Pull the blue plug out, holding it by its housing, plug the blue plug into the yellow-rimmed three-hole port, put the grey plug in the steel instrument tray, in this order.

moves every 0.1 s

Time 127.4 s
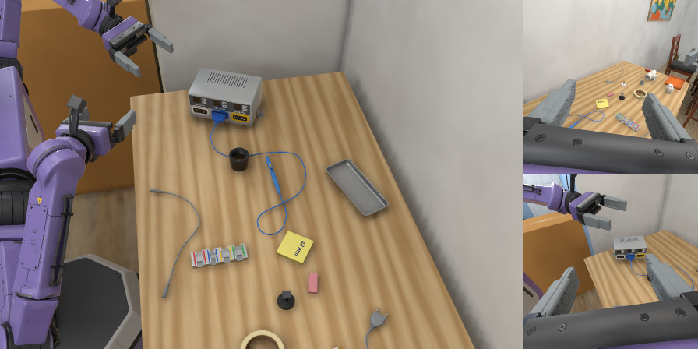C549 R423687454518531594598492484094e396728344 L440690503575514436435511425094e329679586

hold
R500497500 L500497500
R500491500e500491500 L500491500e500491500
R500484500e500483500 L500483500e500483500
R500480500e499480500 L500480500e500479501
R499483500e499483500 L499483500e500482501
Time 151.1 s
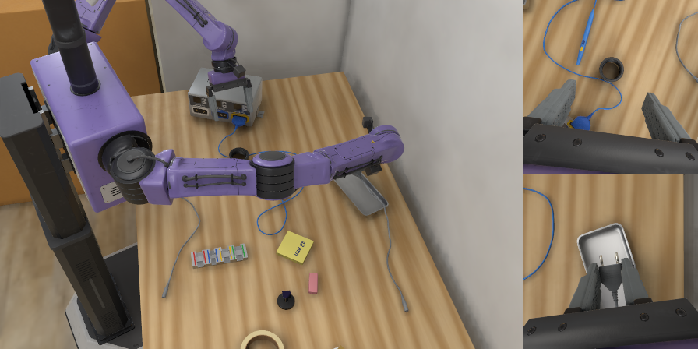C549 R570778499484589542593500536031e509710432 L483755527515591460407500464094e409668585

hold
hold
hold
hold
R498505503
R496511506500501500500
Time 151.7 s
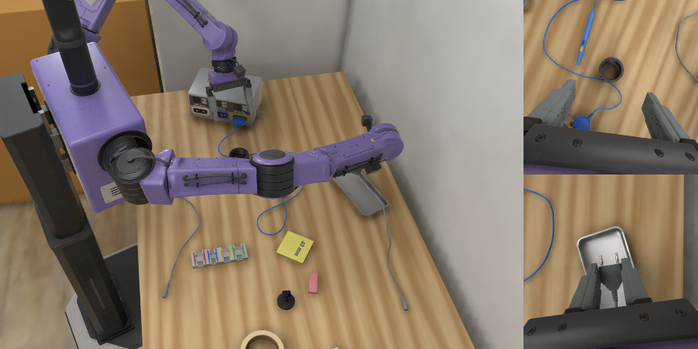C549 R570778499484589542593500537031e509710433 L483755527515591460407500464094e409668585

R493519510
R492525511500502500500
R493526510500502500500
R495526507
R498521504
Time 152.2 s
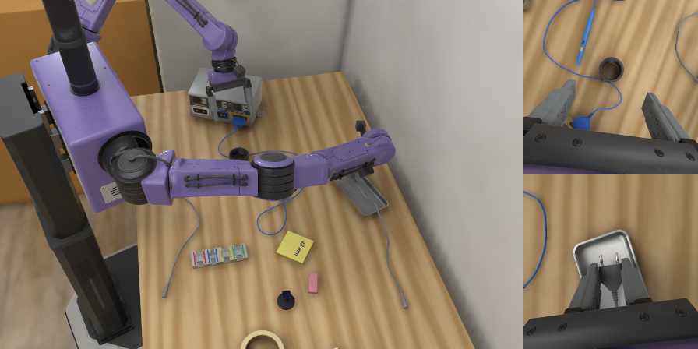C549 R567786503484589542594500535031e509714434 L483755527515591460407500464094e409668585

R499518502500501500512
hold
R500506500500500500500
hold
hold
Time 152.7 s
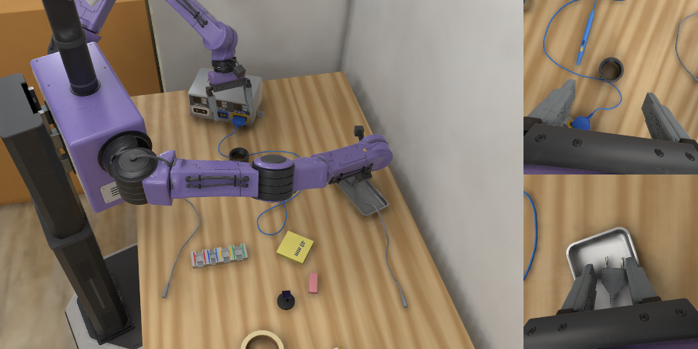C549 R567792503484589543594500535043e509717435 L483755527515591460407500464094e409668585

hold
R500493500
R499484500500500500504
R499471500
R498461499500500500521
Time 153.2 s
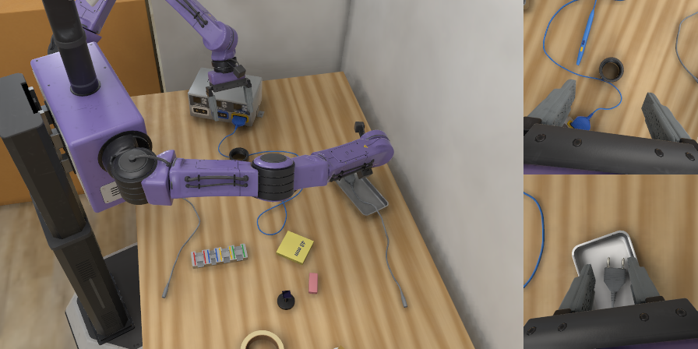C549 R567788503484589543594500535047e509715434 L483755527515591460407500464094e409668585

R495450498
R491443497500500500519
R489441497e495466481
R488443496500500500507e494467483
R490454497
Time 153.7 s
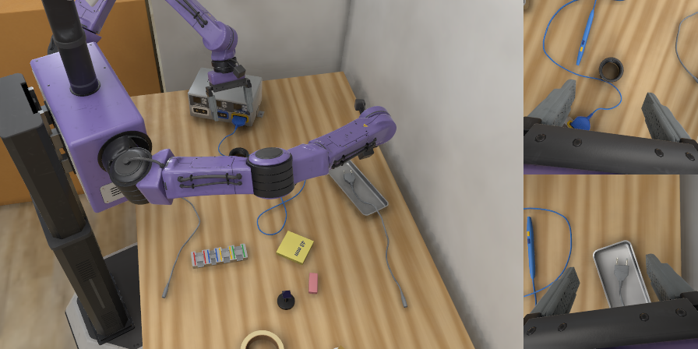C549 R564765502485589543594499534094e508703427 L483755527515591460407500464094e409668585

R493466498
R496480499
hold
hold
hold
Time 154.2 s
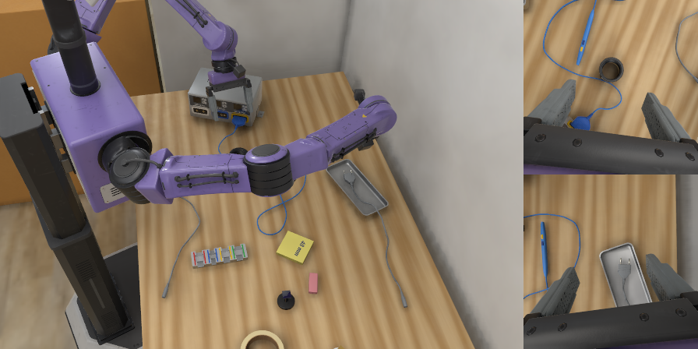C549 R562758502485589543594500534094e507698425 L483755527515591460407500464094e409668585

hold
hold
hold
hold
hold
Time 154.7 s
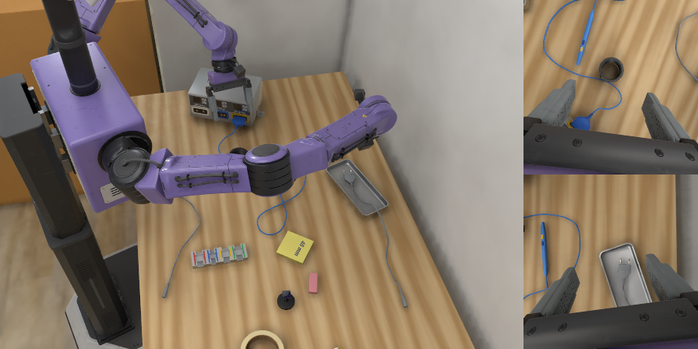C549 R562758502485589543594500534094e507698425 L483755527515591460407500464094e409668585

hold
hold
hold
hold
hold
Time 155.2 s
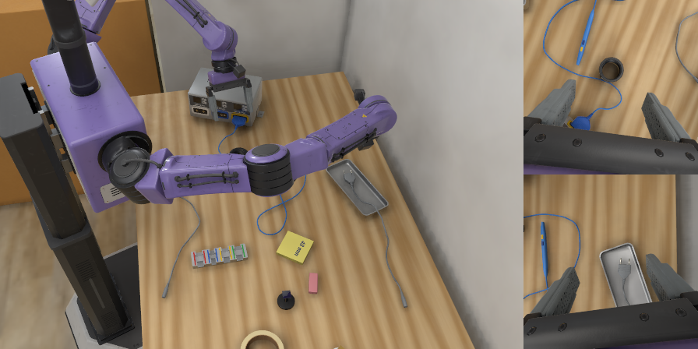C549 R562758502485589543594500534094e507698425 L483755527515591460407500464094e409668585

done
